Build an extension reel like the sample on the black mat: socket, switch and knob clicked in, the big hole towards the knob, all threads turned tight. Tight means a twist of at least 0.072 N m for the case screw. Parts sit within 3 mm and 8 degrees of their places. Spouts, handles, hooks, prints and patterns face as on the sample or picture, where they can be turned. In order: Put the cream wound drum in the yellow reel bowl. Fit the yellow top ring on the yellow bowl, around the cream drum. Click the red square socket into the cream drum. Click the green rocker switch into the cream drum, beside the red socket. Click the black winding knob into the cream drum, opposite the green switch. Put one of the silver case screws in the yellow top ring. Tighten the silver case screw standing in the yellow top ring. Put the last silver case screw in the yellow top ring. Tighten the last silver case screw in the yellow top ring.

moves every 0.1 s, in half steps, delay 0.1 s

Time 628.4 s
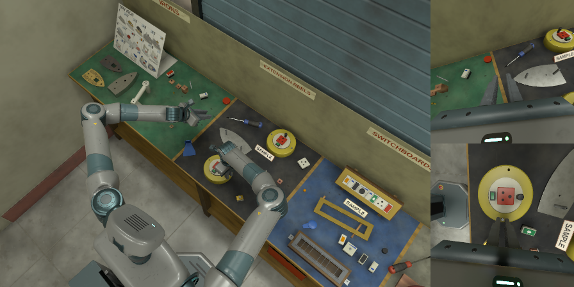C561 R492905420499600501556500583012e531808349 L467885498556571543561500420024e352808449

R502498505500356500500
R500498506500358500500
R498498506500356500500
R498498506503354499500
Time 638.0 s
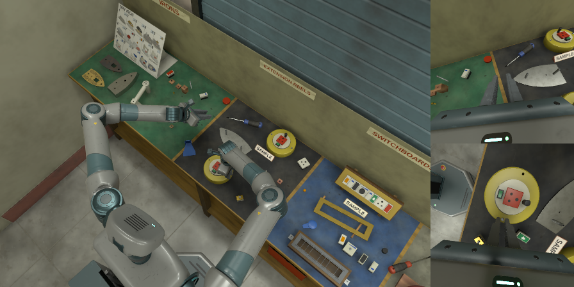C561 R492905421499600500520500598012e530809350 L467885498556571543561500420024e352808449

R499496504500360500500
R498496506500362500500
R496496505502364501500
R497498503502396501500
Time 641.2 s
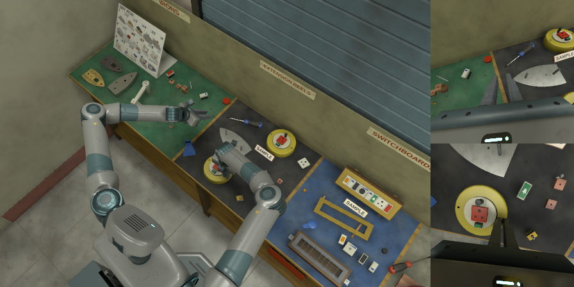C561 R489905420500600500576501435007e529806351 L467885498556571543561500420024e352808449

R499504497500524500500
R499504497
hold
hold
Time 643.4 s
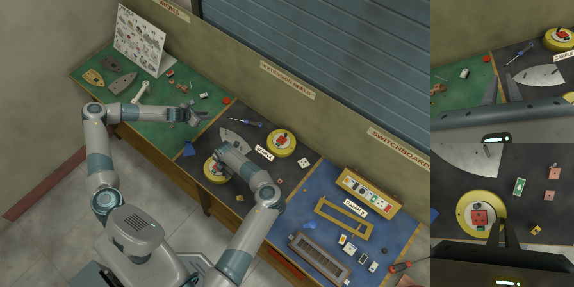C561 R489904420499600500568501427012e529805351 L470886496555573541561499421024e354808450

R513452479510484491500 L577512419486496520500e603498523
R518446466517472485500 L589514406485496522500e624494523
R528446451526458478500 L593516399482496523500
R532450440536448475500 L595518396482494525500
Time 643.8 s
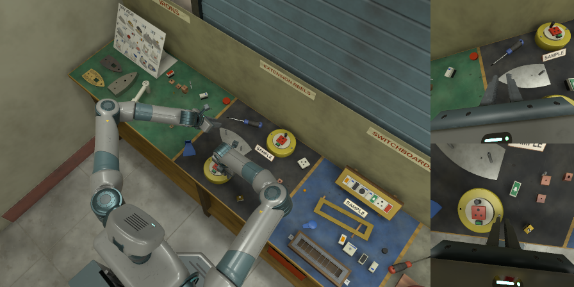C561 R491896416506599509577501437012e535796347 L484889482545582536563500422024e372807454

R535454432542440476500 L595518396480494524500
R532458429546438477500e578446417 L596518394480496524500e654496496
R529462427546436482500 L595518396480496524500
R525466426549436485500 L595516396480496524500
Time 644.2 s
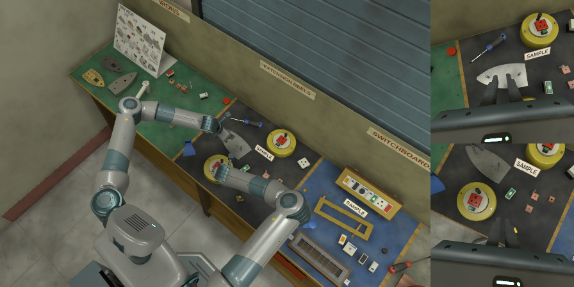C561 R497889405511592537595502468012e548786333 L500892466532591527565499424024e396807454

R522470427549436489500 L595516396480496524500
R519474430550438494500e608574334 L595516396480496524500
R513480439544446498500e595596331 L595516396480496524500
R511490451535458499500e574598344 L595514396480494524500
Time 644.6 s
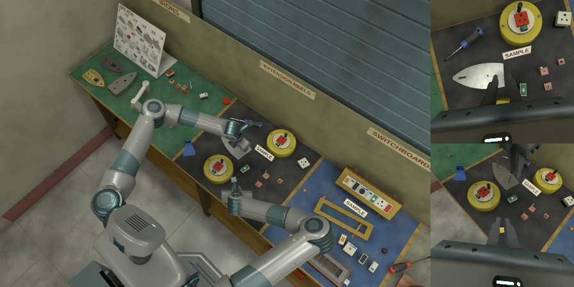C561 R501885394497578563600501503012e566795309 L516895449518597516567500426024e421808448

R507496466523472501500e545578385 L595514396480494522500
R504502480514484501500e526554424 L589516400481496521500
R501502492506492500500e511532461 L577524414482496519500
Re504514484 L562528430486496514500
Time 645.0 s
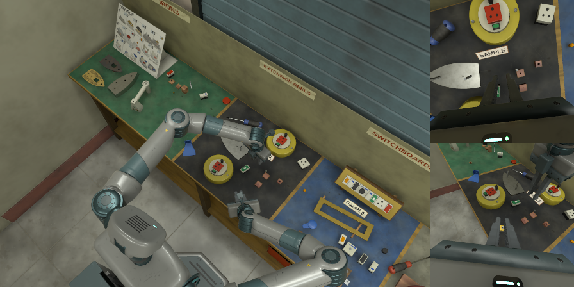C561 R503885389488570570599501516012e572805293 L533899431504600503569500428024e445812436

L542536454490498509500
L522540472
L507536488497500501500
L501526496
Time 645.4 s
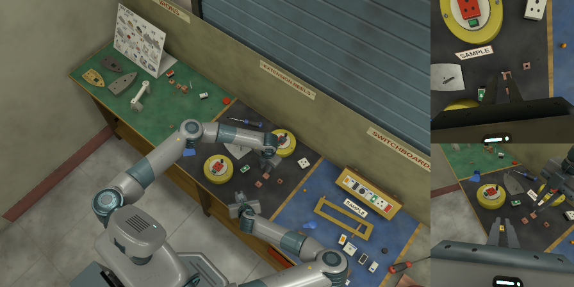C561 R503885389488571570599501516012e572806293 L537905426500600500570500428024e454816428

L498516499
hold
hold
hold
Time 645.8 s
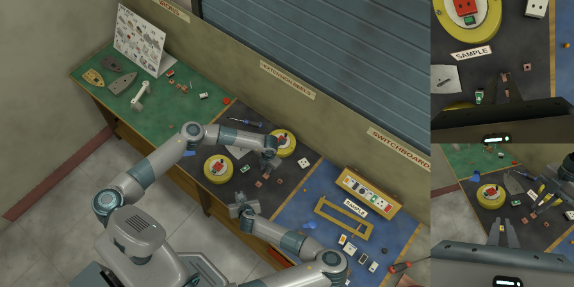C561 R503885389488571570599501516012e572806293 L537907426501600500570499428024e454818428

hold
hold
hold
R496500500
R495500502 L496496500
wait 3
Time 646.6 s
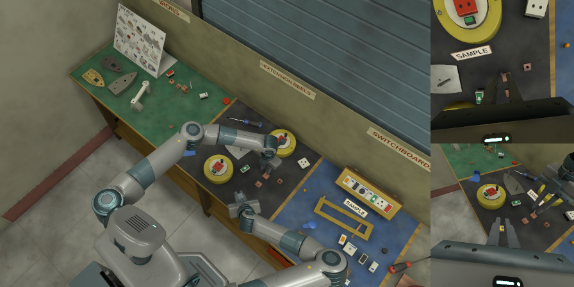C561 R502885390488571570599501516012e572806293 L537907427501600500570499428024e454818428

hold
L498502499
L498508499
L496518499
L496522499
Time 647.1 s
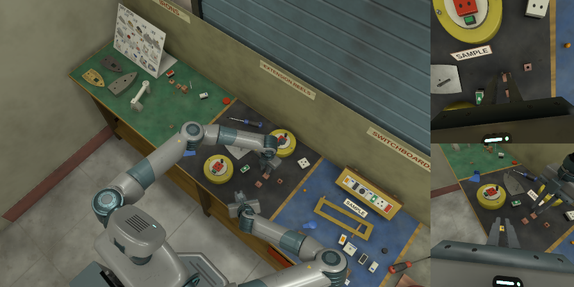C561 R502885390488571570599501516012e572806293 L537908427501600500570499428024e454818428

L496520499
L498514499
L498508499
hold
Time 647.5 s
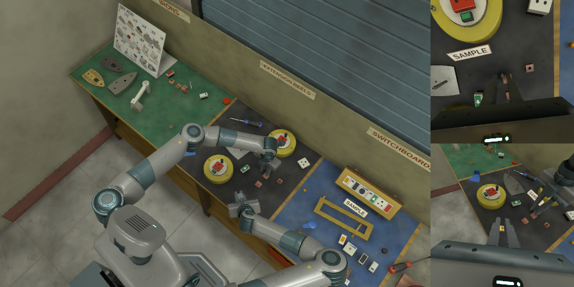C561 R502885390488571570599501516012e572806293 L537911427500600500570500428024e454820427

hold
hold
L498498499502500501476
hold
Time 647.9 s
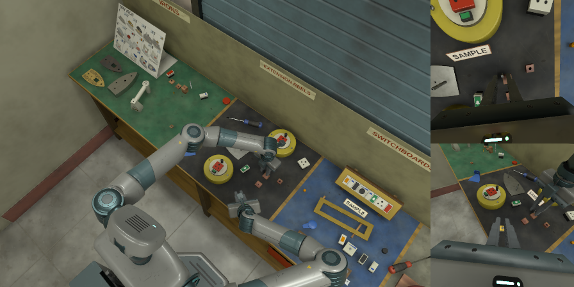C561 R502885390488571570599501516012e572806293 L537912427500600500570500428009e454820427

hold
hold
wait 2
L496492499
L496484499
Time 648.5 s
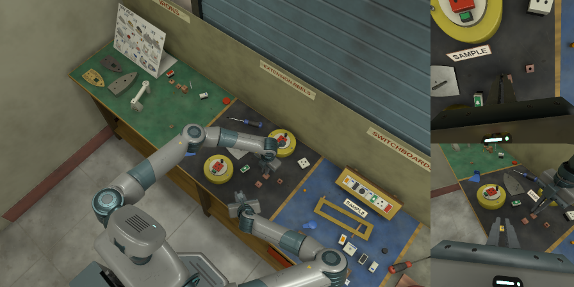C561 R502885390488571570599501516012e572806293 L537912427500600501570500428007e455820427

L496470499
L498456499
L498442499
L496432499
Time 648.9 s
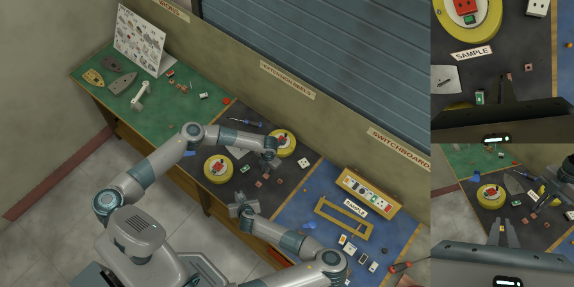C561 R502885390488571570599501516012e572806293 L537904427500600501570500428007e454817428

L496428499
L494428500
L484432502499498502500
L468438505497496501500
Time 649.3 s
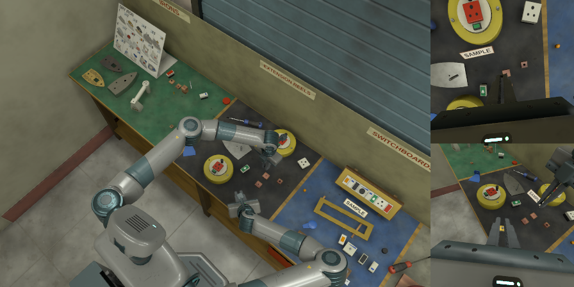C561 R502885390488571570599501516012e572806293 L536893427500600501570500429007e452810431

L440446511498494499500
L413456519500490500500
L387466524500488500500
L372476529499486502500
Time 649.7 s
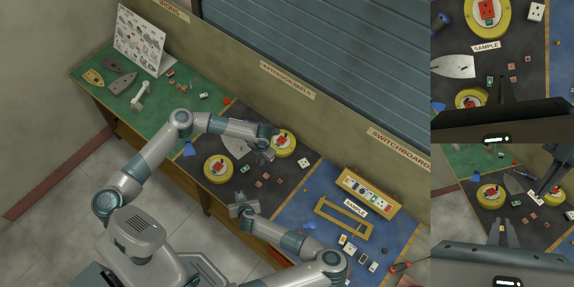C561 R502885390488571570599501516012e572806293 L522886430501600501574500433007e441805439

L363484530499486502500
L362490529499486502500
L360496529499486502500e376492548
L360502529499484502500e374492541
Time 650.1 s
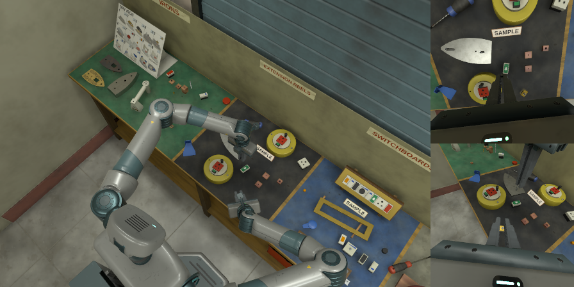C561 R502885390488571570599501516012e572806293 L503884434501600501578500438007e420803449

L362506529499484502500
L363512530499484502500
L371518529499486502500
L381524524499488502500
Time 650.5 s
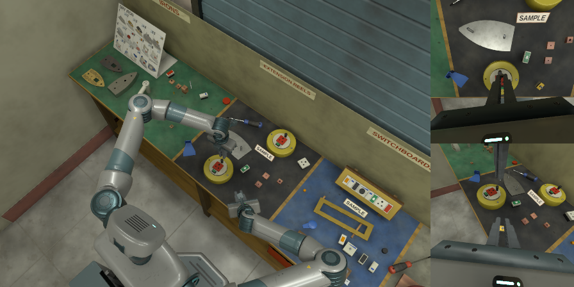C561 R502885390488571570599501516012e572806293 L478887440500600501584500446007e398802454

R499498497 L405534518500490500500
L430542513500492500500
L458546507
L482544502
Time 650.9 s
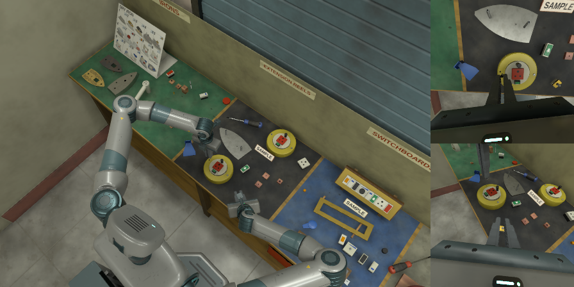C561 R502885390488571570599501516012e572806293 L466894442500600500586500450007e385806455

L494536498
L501526498
L499516497
hold
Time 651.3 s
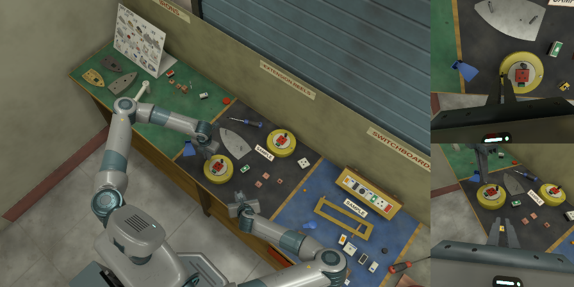C561 R502885390488571570599501516012e572806293 L466898442500600501586500450007e385808454

hold
hold
L501498498
hold
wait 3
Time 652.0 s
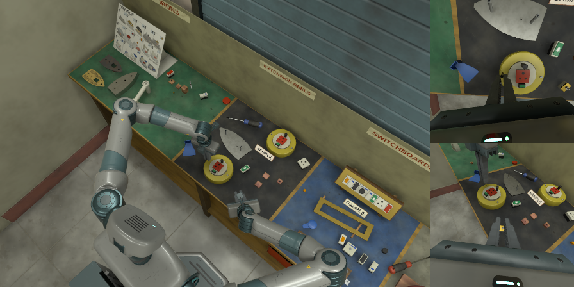C561 R502885390488571570599501516012e572806293 L466899442500600501586500450007e385809454

L501498496
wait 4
L499498497
L499502497e506496500
L500506496
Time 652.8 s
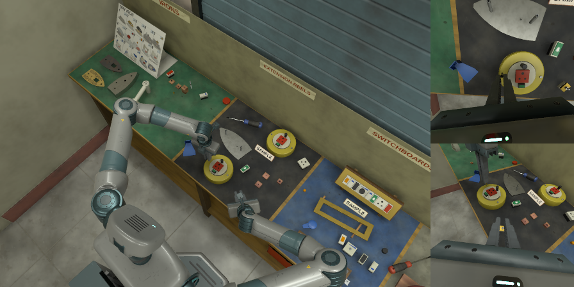C561 R502885390488571570599501516012e572806293 L466899442500600501586500450007e385809454

L500508496
L497510497
L499510497
L499512497
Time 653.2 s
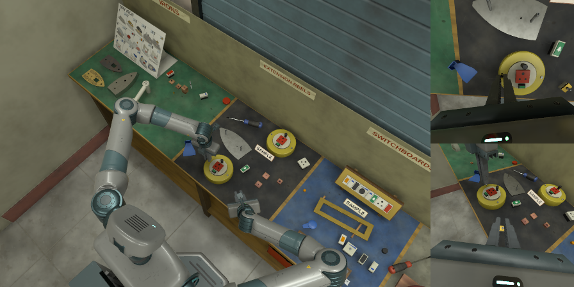C561 R502885390488571570599501516012e572806293 L466901442500600501586500450007e385809454

L499512497
L499512497
L499512497
L499512497
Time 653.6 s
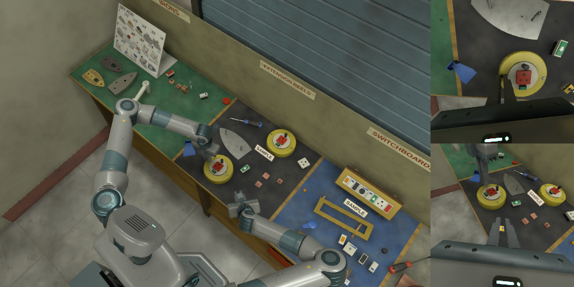C561 R502885390488571570599501516012e572806293 L466903442500600501586500450007e386810454

L499514497
L501512498
L501512498498500499500
L501508498
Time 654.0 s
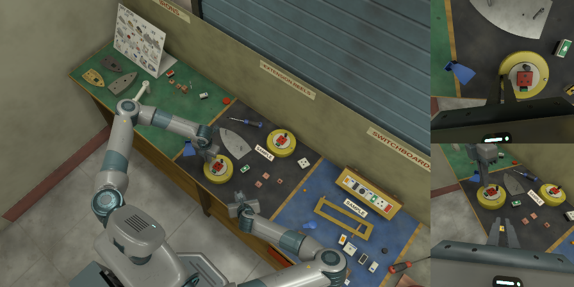C561 R502885390488571570599501516012e572806293 L466905442500600501587500450007e386811454

L501498498500500500500
hold
hold
hold
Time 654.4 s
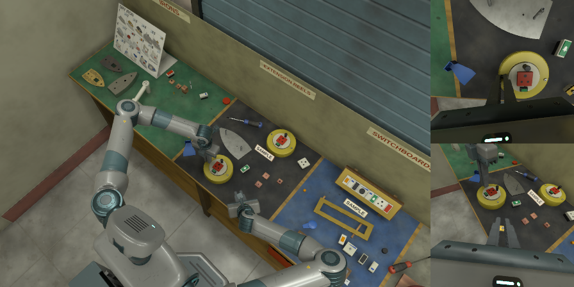C561 R502885390488571570599501516012e572806293 L466905442500600500587500450007e386811454

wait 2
L501500498498500499500
L501502498498508499500
L498502499498542499500
L497502501500584500500
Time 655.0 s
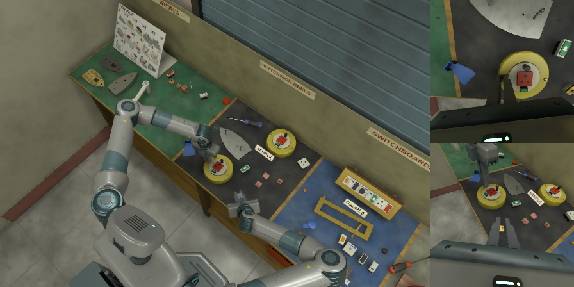C561 R502885390488571570599501516012e572806293 L466905442500600500584500445007e386811454

L497502503500622500500
L497500503500640500500e504488501
L498500506499646497500
L500500504499644497500
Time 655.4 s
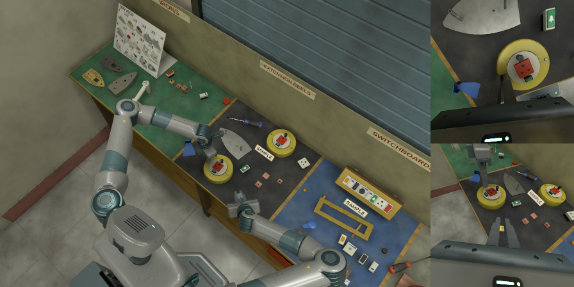C561 R502885390488571570599501516012e572806293 L465905443500600500526500404007e386810454

L502500505500644500500e508488501
L503500503500644500500
L505500504500646500500
L506500502501646498500e511492500
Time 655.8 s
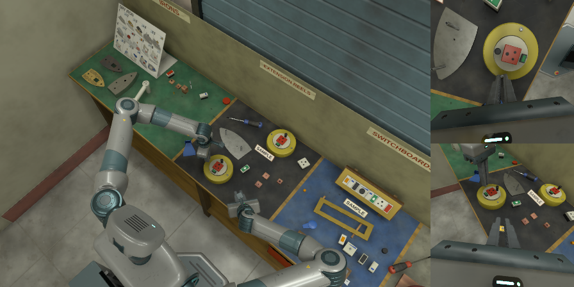C561 R502885390488571570599501516012e572806293 L465905444500600500457500410007e386808454

L506500500501648498500
L507500498501650498500
L508500497500650500500
L509500495500650500500e522490500
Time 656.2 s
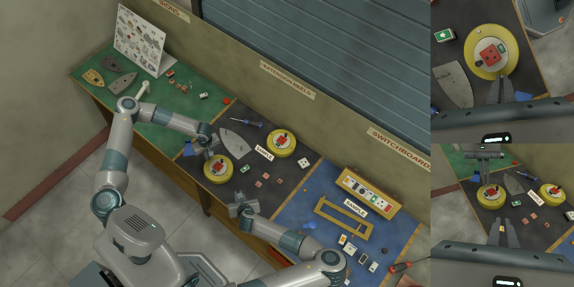C561 R502885390488571570599501516012e572806293 L467905445500600500404500472007e388806455

L509500493500650500500
L507500492500650500500
L506500491500640500500
L503500493500598500500
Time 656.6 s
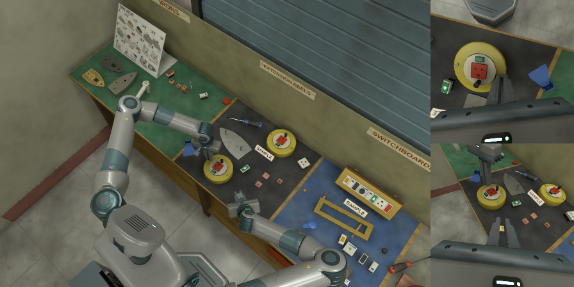C561 R502885390488571570599501516012e572806293 L468905445500600500422500562007e390805455

L500500494500552500510
L500500496500518500504
hold
hold
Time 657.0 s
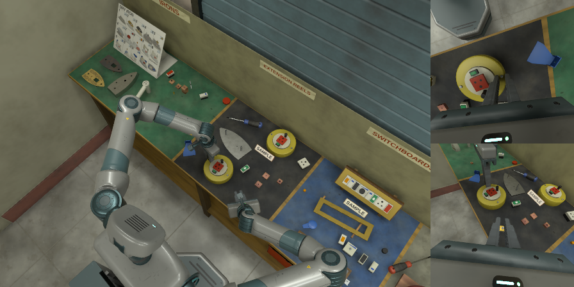C561 R502885390488571570599501516012e572806293 L468906444500600500438500579011e390805455

L499498497500488500500
L498498499500448500500e504502500
L496498500500406500500
L493498502500374500500
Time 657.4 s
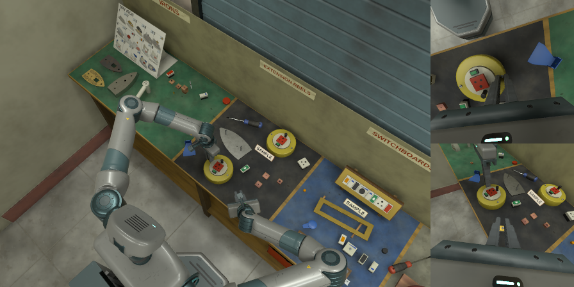C561 R502885390488571570599501516012e572806293 L468906444500600500422500563011e390805455

L491498501500362500500e494508500
L491496501500358500500e494508500
L492496499500356500500e494508500
L491498496500356500500e494510500
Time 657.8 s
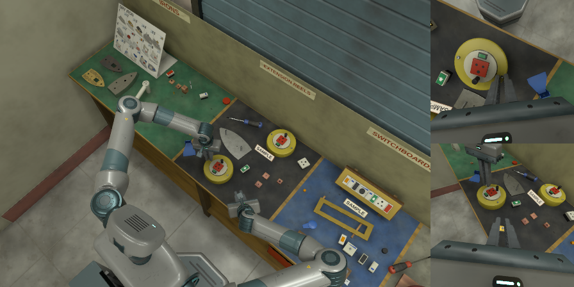C561 R502885390488571570599501516012e572806293 L467905445500600500400500498011e388806455

L491498494500356500500e494510500
L494498493500358500500e498510499
L495498491500358500500e498510499
L495498490500358500500e498512499
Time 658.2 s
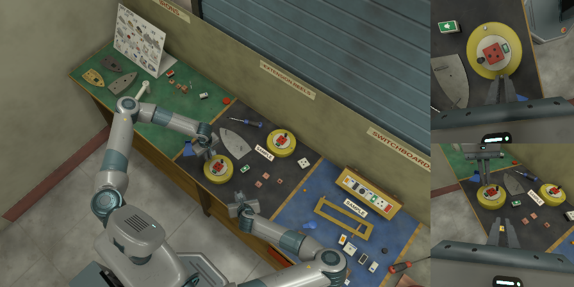C561 R502885390488571570599501516012e572806293 L466906444500600500433500425011e387808454

L495498490500356500500e498512499
L497498490500356500500e503512499
L501498492500356500500
L502498490500356500500
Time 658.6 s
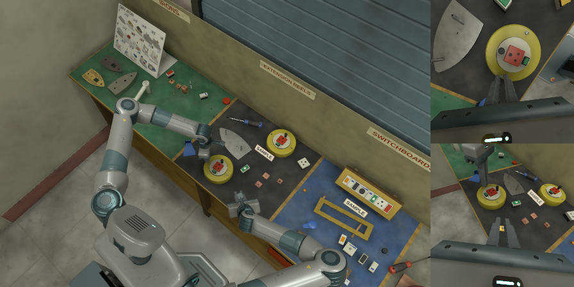C561 R502885390488571570599501516012e572806293 L465906443500600500509500400011e386809454

L504498491500368500500
L503500493500406500500
L500502496
hold
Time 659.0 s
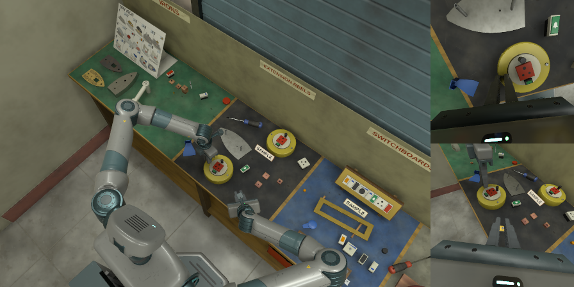C561 R502885390488571570599501516012e572806293 L466906442500600500572500430011e386812454

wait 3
L499496497
L499492497
hold
hold
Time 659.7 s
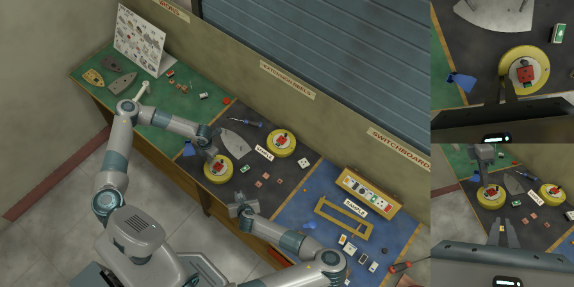C561 R502885390488571570599501516012e572806293 L466905442500600500573500431011e386811454

hold
hold
L501496498500500500488
hold
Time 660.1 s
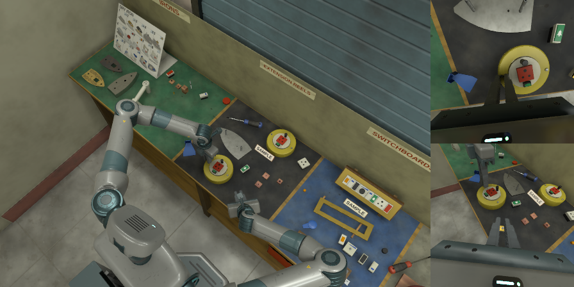C561 R502885390488571570599501516012e572806293 L466905442500600500572500431008e385811454

hold
hold
L499498497500508500500
L498498499500544500500e506494500
L497498503500588500500
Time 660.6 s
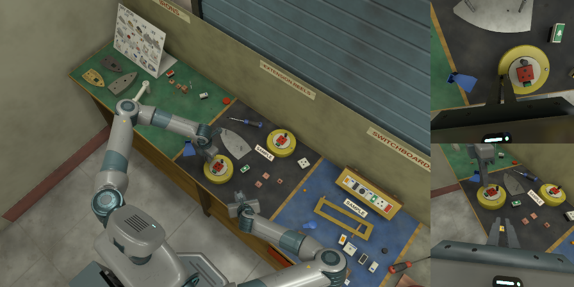C561 R502885390488571570599501516012e572806293 L466905442500600499564500423008e386811454

L497498503500624500500
L498498506501638498500e508486501
L498498506501642498500
L500498504501642498500
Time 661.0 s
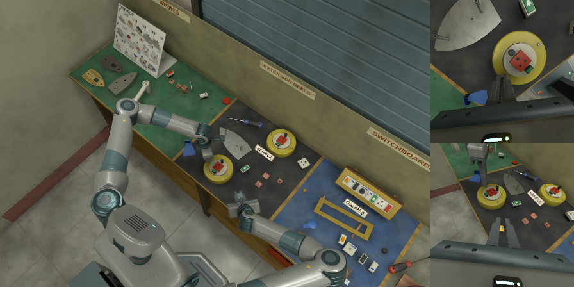C561 R502885390488571570599501516012e572806293 L465905443500600499502499400008e386809454

L502498505500642500500
L503498503500642500500
L506498502500644500500e517490500
L506498500501646498500
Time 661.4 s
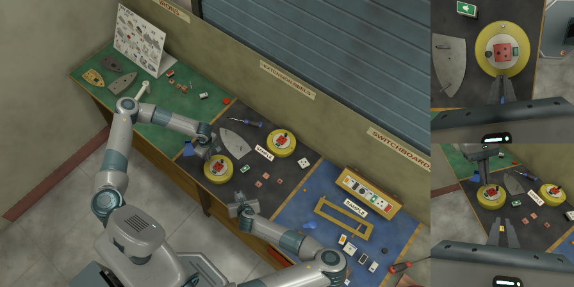C561 R502885390488571570599501516012e572806293 L466905445500600499422500438008e387808454

L506498500500648500500
L507498498501648498500
L508498497500648500500e517488500
L507498494501648498500
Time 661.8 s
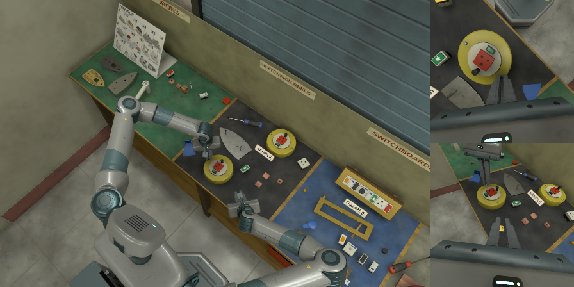C561 R502885390488571570599501516012e572806293 L467905445500600500402500518008e388806455

L507498494500644500500
L505498493500606500500
L502498494500560500510
L500498496500522500504
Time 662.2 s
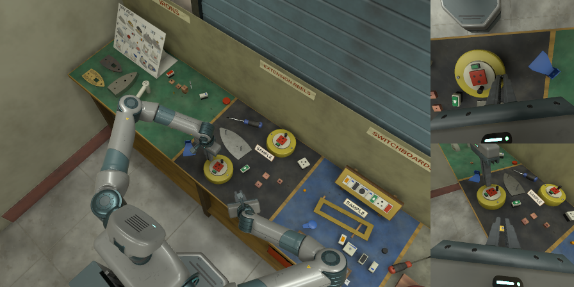C561 R502885390488571570599501516012e572806293 L468905444500600500427500568007e390805455

hold
hold
L499498497500500500500
hold
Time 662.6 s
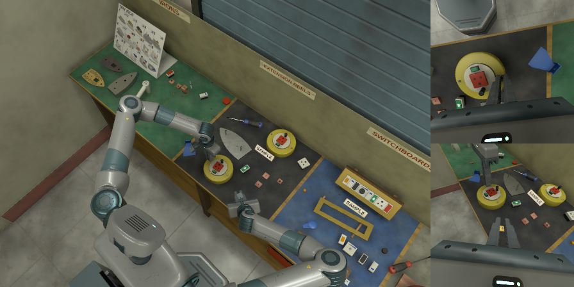C561 R502885390488571570599501516012e572806293 L468905444500600500427500569009e390805455

hold
hold
L499498497500494500500
L498498499500458500500
L496496500500410500500e500502500
